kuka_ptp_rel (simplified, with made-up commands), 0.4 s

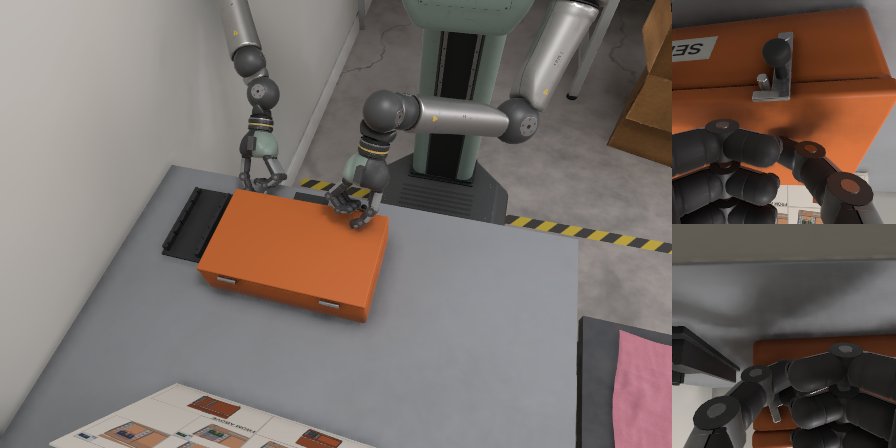R joints 85 87 -121 121 -4 -30 0, 541 -397 39, 76 7 -64, -9 100 0, 0, tips 0 0 145, 23 11 108, 0 11 109, -23 11 109. L joints 38 -8 -56 90 40 -94 -83, 605 -126 104, 55 -13 -82, 20 98 -1, 0, tips 0 -1 145, 23 -11 108, 0 -11 108, -23 -11 108. Torso joints 671. Base. Camera 1108 58 896, -51 -23 -83, -29 95 -9

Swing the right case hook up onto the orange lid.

R: PTP_REL {A1 1.17, A2 1.06, A3 1.57, A4 1.29, A5 -3.19, A6 -0.24, A7 1.21}
L: SET_thumb({thumb_x 0.0, thumb_y 1.2, thumb_z 0.2})
